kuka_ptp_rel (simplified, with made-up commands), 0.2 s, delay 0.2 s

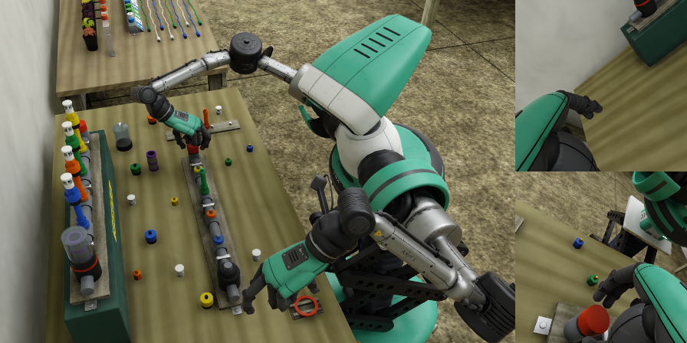R joints 132 47 -118 76 134 -116 -136, 497 -300 82, -5 -1 -100, -96 26 5, 42, tips 15 18 124, 24 75 125, 6 75 125, -9 40 66, -21 39 59. L joints 52 96 9 111 98 -93 22, 444 399 273, 0 0 -100, -100 0 0, 96, tips 15 12 123, 24 -105 124, 6 -106 125, -10 -40 66, -21 -39 59. Torso joints 117. Base. Camera 612 865 1001, -19 -72 -67, -96 27 -1

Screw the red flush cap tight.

R: PTP_REL {A1 0.01, A2 0.14, A3 0.03, A4 0.24, A5 0.10, A6 0.15, A7 0.36}
R: GRIP(34.5)
R: SET_thumb({thumb_x 0.0, thumb_y 3.0, thumb_z 0.0})
R: SET_index({index_x 0.0, index_y -4.0, index_z 0.0})
R: SET_middle({middle_x 0.0, middle_y -3.9, middle_z 0.0})
L: PTP_REL {A1 0.09, A2 -0.10, A3 -0.05, A4 -0.02, A5 -0.07, A6 -0.08, A7 -0.02}
